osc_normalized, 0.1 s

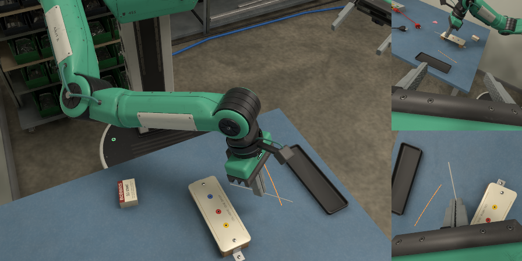R 743 41 940, 25 21 -94, 61 -79 -1, 1. L 535 374 1104, 34 -84 -42, -91 -40 5, 110. Camera 1122 -233 1642, -62 22 -75, 34 94 -1

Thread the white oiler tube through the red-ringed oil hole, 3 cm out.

[0.017, -0.030, 0.047, 0.075, -0.085, 0.016, 0.94, 0.000, 0.000, 0.000, 0.000, 0.000, 0.000, -1.00]
